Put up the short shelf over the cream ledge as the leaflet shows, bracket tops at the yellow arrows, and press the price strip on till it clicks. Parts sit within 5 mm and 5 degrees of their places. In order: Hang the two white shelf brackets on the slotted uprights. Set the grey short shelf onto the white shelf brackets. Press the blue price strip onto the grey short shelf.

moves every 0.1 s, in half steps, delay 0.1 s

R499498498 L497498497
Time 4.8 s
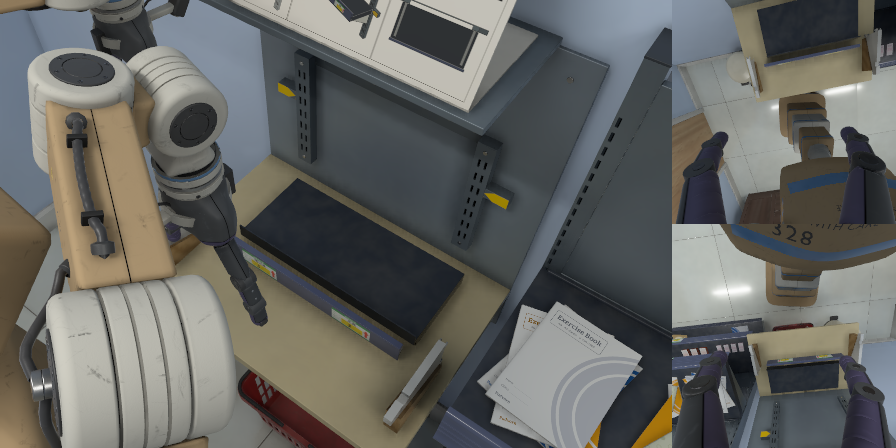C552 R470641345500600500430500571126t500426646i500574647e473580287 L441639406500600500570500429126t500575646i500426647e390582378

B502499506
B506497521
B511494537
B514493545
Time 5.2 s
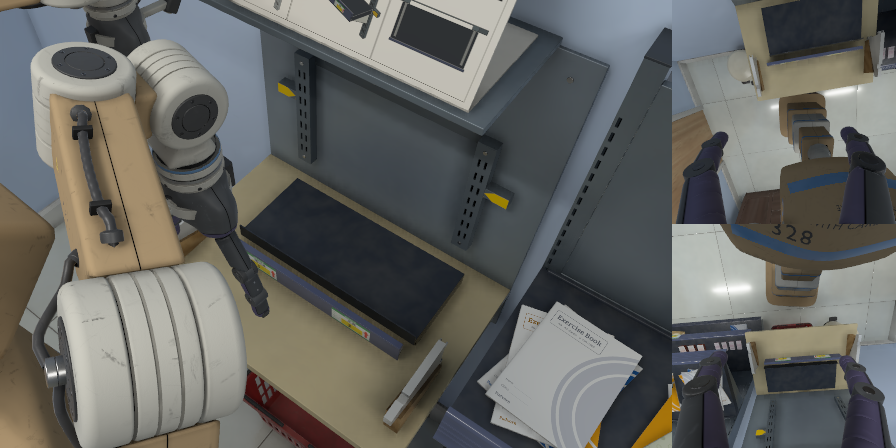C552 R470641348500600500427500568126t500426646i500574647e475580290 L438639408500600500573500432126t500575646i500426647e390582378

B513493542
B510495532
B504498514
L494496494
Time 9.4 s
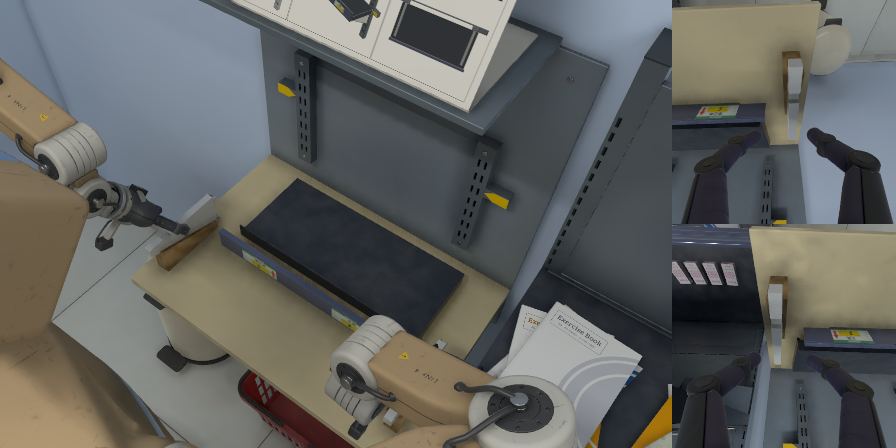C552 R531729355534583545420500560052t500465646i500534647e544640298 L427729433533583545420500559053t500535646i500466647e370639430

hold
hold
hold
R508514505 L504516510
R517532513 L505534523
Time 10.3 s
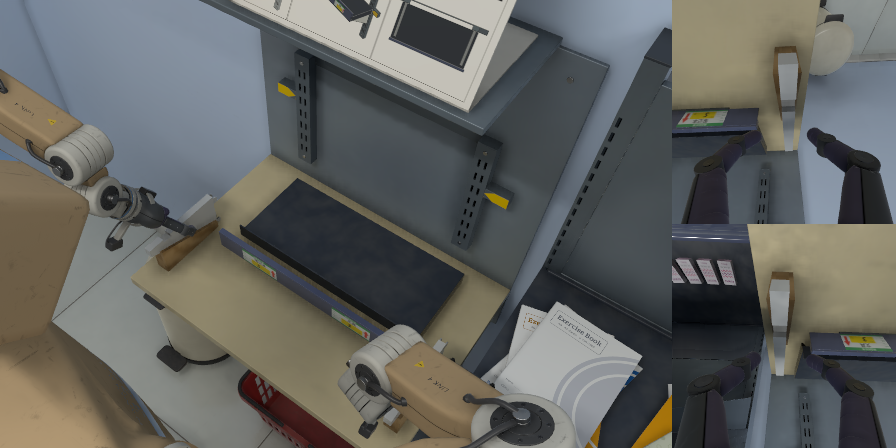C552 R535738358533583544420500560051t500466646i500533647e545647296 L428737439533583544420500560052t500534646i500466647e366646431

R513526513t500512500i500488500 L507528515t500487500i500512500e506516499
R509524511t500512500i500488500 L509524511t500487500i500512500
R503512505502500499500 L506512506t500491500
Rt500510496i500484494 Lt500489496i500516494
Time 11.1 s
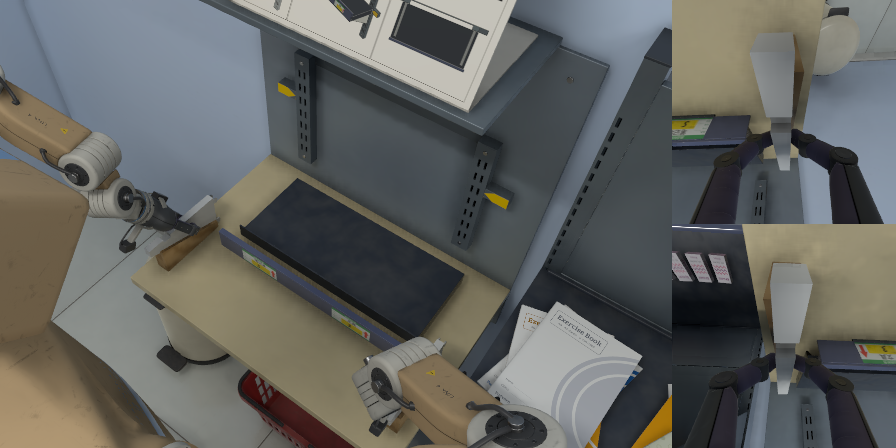C552 R539745362533583544420500560007t500488645i500512645e545652296 L431745443533583544420500560008t500512645i500488645e367651431

hold
Rt500535476 Lt500465476
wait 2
R499468498e500474504 L499468498
R499440503e502458503 L502440499
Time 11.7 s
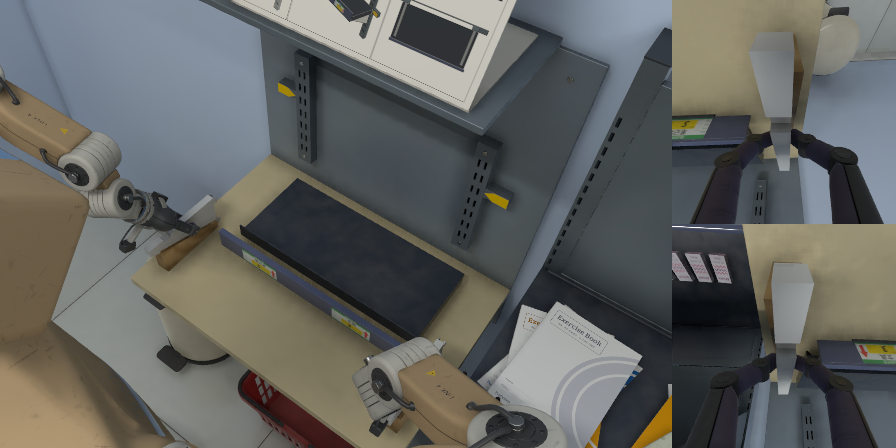C552 R539745362533583544420500560007t500488644i500512645e545652296 L431745443533583544420500560007t500511644i500488645e366651431

R499422517e495452510 L515422505
R500416535e490448525 L532418511
R505420558 L554420518
R507426576 L572426526
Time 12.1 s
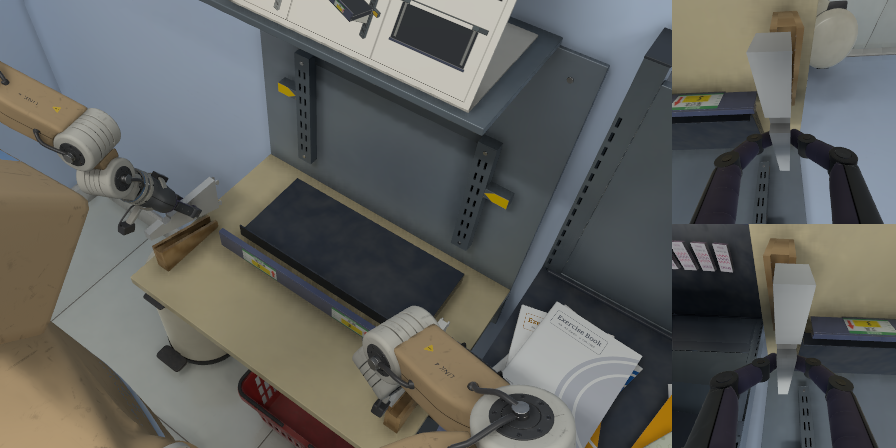C552 R539731366533583545420500560007t500488644i500512645e544642298 L434731444534583544420500560007t500511644i500488645e368642431

R506430581 L578430527
R506430581 L578430527503500501500
R508436577502500499500 L573436527
R510442576 L570440530
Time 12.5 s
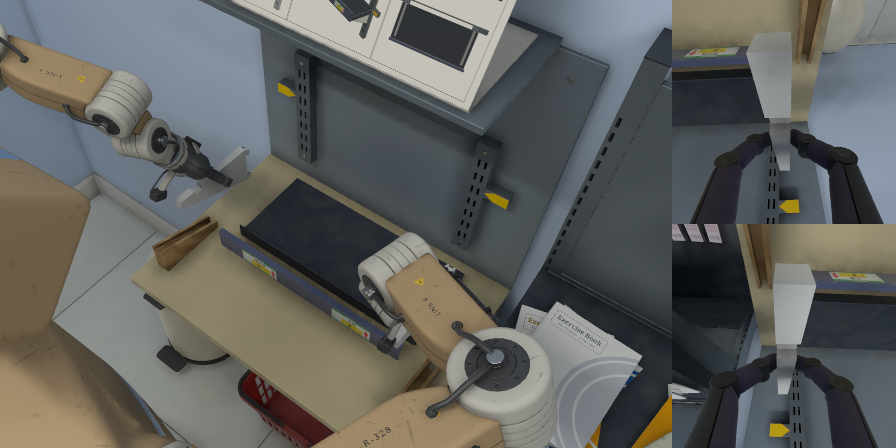C552 R541716383533583544420500560007t500488644i500512645e539634308 L451716451533583545420500560007t500511644i500488645e380634428

R513454570 L562452532e555486478
R517464562 L554466535e550494478
R523476556 L548476539e548504479
R525484555 L544484541e550512478
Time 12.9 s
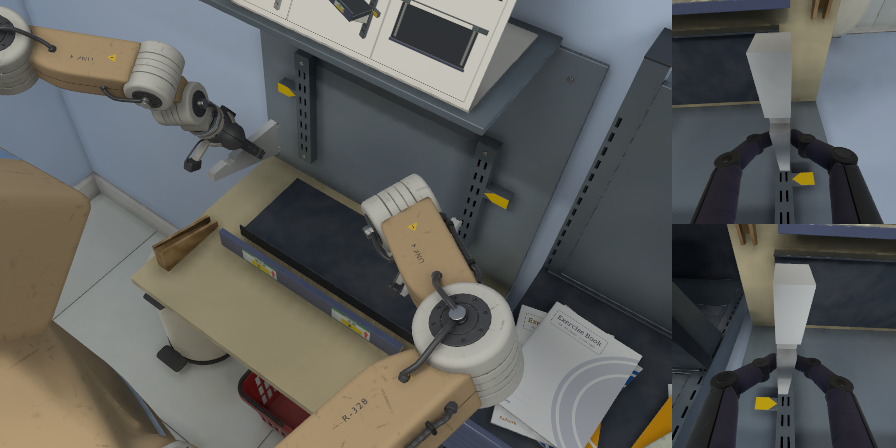C552 R545706400533583544420500560007t500488644i500512645e532631318 L465706459533583545420499560007t500511644i500488645e391630423

R521488541 L533490531
R514492527 L522492520
R507494512 L509494511
R504496507 L504496507
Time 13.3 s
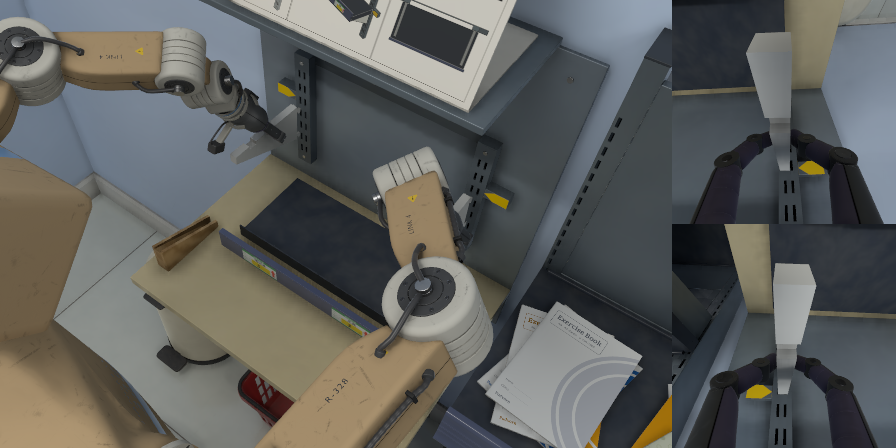C552 R549704410533583544420500560007t500488644i500512645e526632325 L474704466533583545420500560007t500511644i500488645e399632419

hold
hold
hold
hold
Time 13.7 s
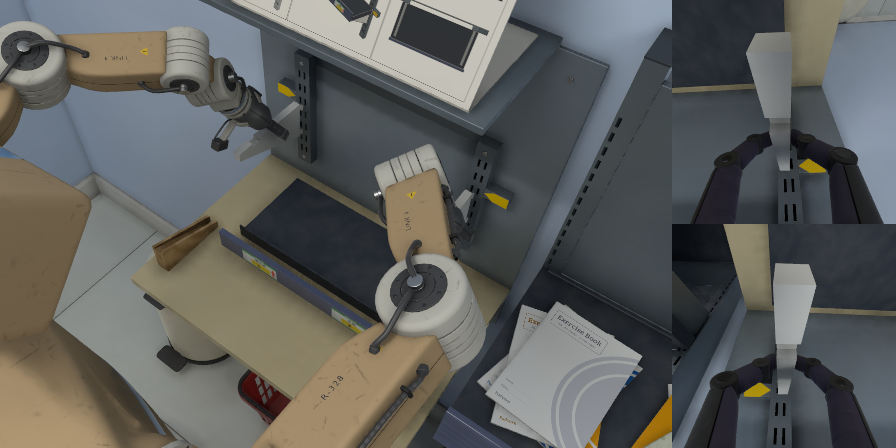C552 R550704411533583545420500560007t500488644i500512645e525633326 L475704467533583545420499560007t500511644i500488645e401632419

hold
R500496496
R499496494 L496498498
hold
L495496496
hold
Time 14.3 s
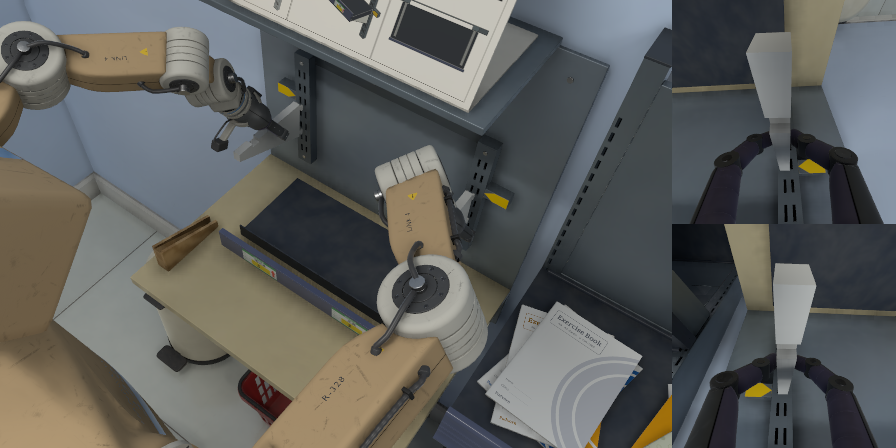C552 R550704411533583545420500560007t500488644i500512645e525633326 L474705467533583545420499560007t500511644i500488645e400632419

R498496497
R499496498 L498496501499500498500
R503498501504500502500 L499498506497500495500
R504498502507500503500 L500498507497500495500
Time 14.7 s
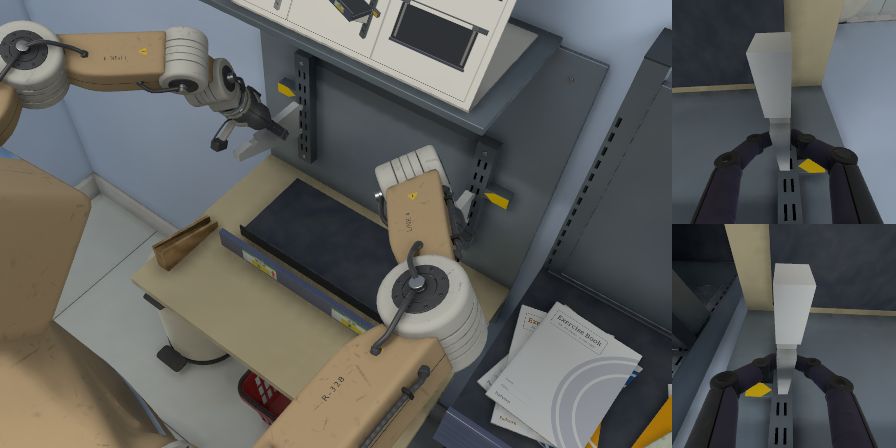C552 R551704411533583545420500560007t500488644i500512645e525633326 L474704468534583545420500560007t500511644i500488645e400632419

R503498505 L500496507498500497500
R503498505503500501500 L501496506
R503496505 L501498506499500498500
R503496505 L503498505
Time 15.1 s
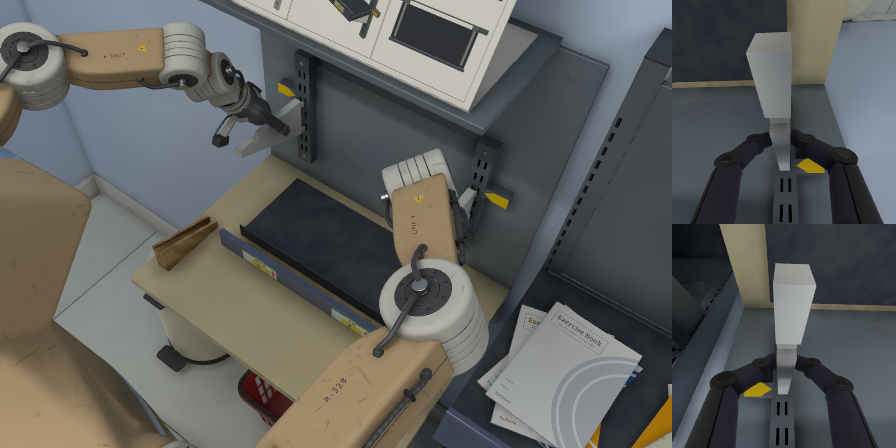C552 R552705412532582547420497560007t500488644i500512645e526634326 L475705470536583543420503560007t500511644i500488645e400634419

R503496505 L503496505
R505496504 L503496505
R505496504 L503496505
R502496503 L502496503
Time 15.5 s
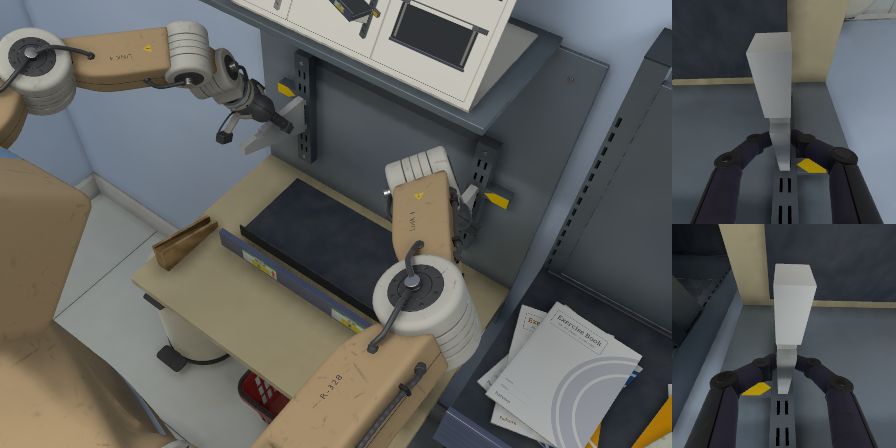C552 R553705414532582547420497560007t500488644i500512645e524635327 L477705472536583543420504560007t500511644i500488645e402635418

R502496503 L502496503
R504496502 L502496503
R497496495 L495496496
hold
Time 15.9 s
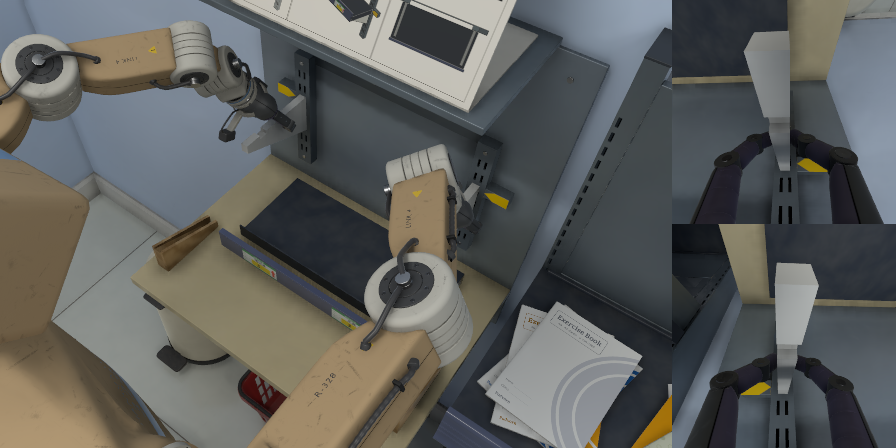C552 R554705415532582547420497560007t500489644i500512645e522636329 L478705473536583543420504560007t500511644i500488645e405636417

hold
hold
hold
hold
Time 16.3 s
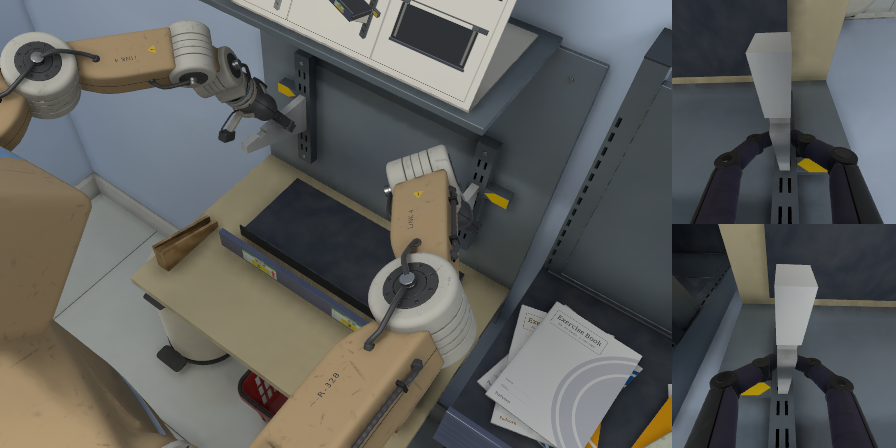C552 R554705415532582547420497560007t500489644i500512645e523636328 L477705473536583543420504560007t500511644i500488645e404636417

R499500498 L498500497
R500504500 L499504498
R502510499 L499510498
R502514499 L497514499
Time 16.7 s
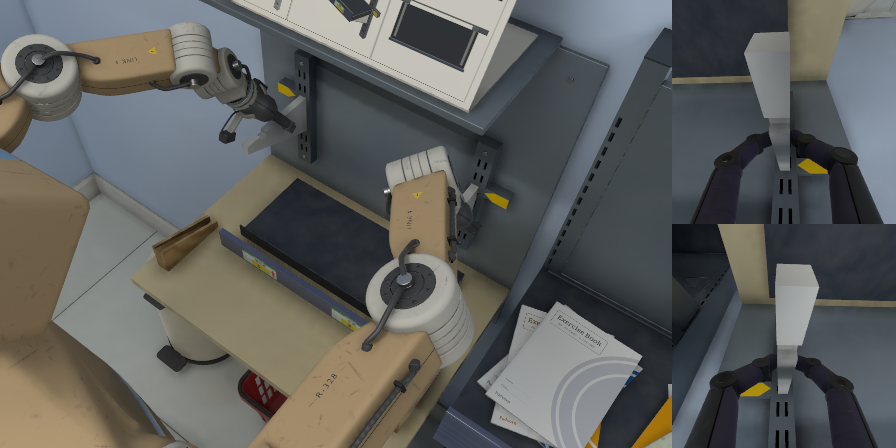C552 R554705415532582547420497560007t500489644i500512645e523636329 L478706473536583543420504560007t500511644i500488645e404636417

R500510500 L497510499
hold
hold
R499496498 L498496497
hold
